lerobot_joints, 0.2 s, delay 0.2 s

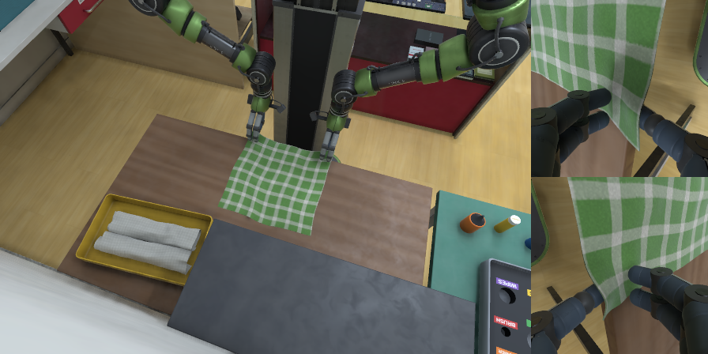R joints -92 -34 94 1 -60 94, 163 -122 20, 63 -3 -78, 78 -4 63, 15, tips 0 -16 144, 12 16 146, -12 16 146. L joints -87 -35 94 1 -59 84, 172 127 22, 63 -3 -78, -77 3 -63, 16, tips 0 17 145, 12 -16 147, -12 -16 147. Torso joints 833. Base. Camera 763 120 902, -45 -16 -88, -29 96 -2
{"right_j1.pos": -91.8, "right_j2.pos": -33.5, "right_j3.pos": 93.7, "right_j4.pos": 1.2, "right_j5.pos": -60.2, "right_j6.pos": 93.8, "right_grip.pos": 12, "right_thumb_x.pos": 0.0, "right_thumb_y.pos": -16.5, "right_thumb_z.pos": 144.4, "right_index_x.pos": 11.5, "right_index_y.pos": 16.2, "right_index_z.pos": 145.9, "right_middle_x.pos": -11.5, "right_middle_y.pos": 16.0, "right_middle_z.pos": 146.0, "left_j1.pos": -86.6, "left_j2.pos": -35.1, "left_j3.pos": 94.4, "left_j4.pos": 0.9, "left_j5.pos": -59.4, "left_j6.pos": 83.5, "left_grip.pos": 12, "left_thumb_x.pos": 0.0, "left_thumb_y.pos": 16.7, "left_thumb_z.pos": 145.3, "left_index_x.pos": 11.5, "left_index_y.pos": -15.9, "left_index_z.pos": 146.8, "left_middle_x.pos": -11.5, "left_middle_y.pos": -16.0, "left_middle_z.pos": 146.6, "t1.pos": 832.8, "forward.pos": 0.0, "left.pos": 0.0, "turn_left.pos": 0.0}

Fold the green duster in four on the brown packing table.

{"right_j1.pos": -93.2, "right_j2.pos": -33.6, "right_j3.pos": 94.0, "right_j4.pos": 1.2, "right_j5.pos": -60.4, "right_j6.pos": 95.2, "right_grip.pos": 3, "right_thumb_x.pos": 0.0, "right_thumb_y.pos": -10.7, "right_thumb_z.pos": 145.4, "right_index_x.pos": 11.5, "right_index_y.pos": 9.6, "right_index_z.pos": 146.5, "right_middle_x.pos": -11.5, "right_middle_y.pos": 9.4, "right_middle_z.pos": 146.5, "left_j1.pos": -88.1, "left_j2.pos": -35.3, "left_j3.pos": 94.7, "left_j4.pos": 0.9, "left_j5.pos": -59.5, "left_j6.pos": 85.0, "left_grip.pos": 1, "left_thumb_x.pos": 0.0, "left_thumb_y.pos": 9.6, "left_thumb_z.pos": 145.3, "left_index_x.pos": 11.5, "left_index_y.pos": -7.4, "left_index_z.pos": 146.8, "left_middle_x.pos": -11.5, "left_middle_y.pos": -7.6, "left_middle_z.pos": 146.7, "t1.pos": 832.8, "forward.pos": 0.0, "left.pos": 0.0, "turn_left.pos": 0.0}
